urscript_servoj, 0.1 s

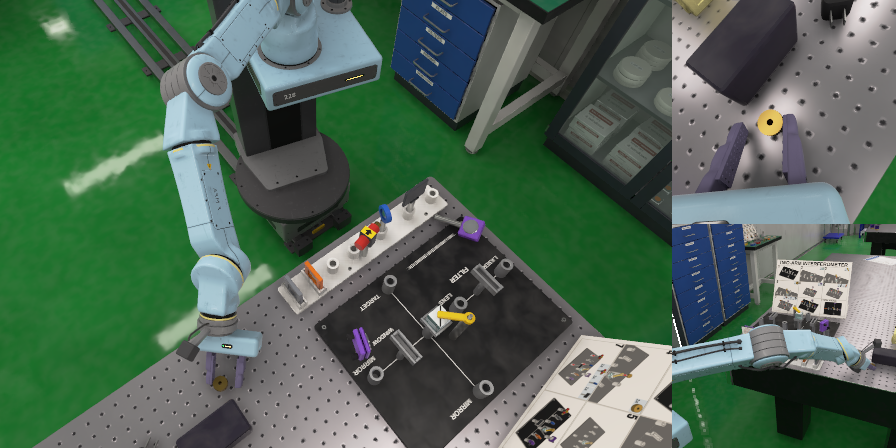R joints 46 79 41 55 77 -23 79, 778 -415 7, 68 -39 -62, -50 -87 0, 40. Torso joints 520. Camera 1010 -309 860, -44 22 -87, 40 92 3
servoj([0.8039, 1.3868, 0.7216, 0.9617, 1.3379, -0.4075, 1.3855])
rq_move(113)
set_torso([0.520])

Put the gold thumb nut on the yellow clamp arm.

servoj([0.8022, 1.3890, 0.7211, 0.9542, 1.3490, -0.4055, 1.3726])
rq_move(255)
